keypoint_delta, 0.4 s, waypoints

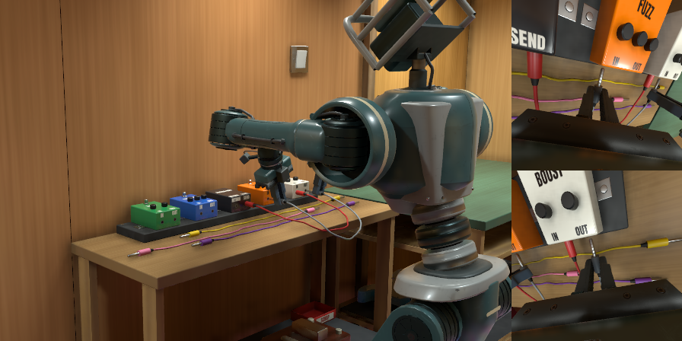R 193 415 1940, -22 97 -7, 69 20 70, 12. L 72 415 1819, 21 91 36, 64 -40 65, 12. Base. Camera 465, 0 18 98, 100 -1 0

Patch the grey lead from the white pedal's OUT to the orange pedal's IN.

R492499507508503510492498494 L492501508491504492507495507 B500500500
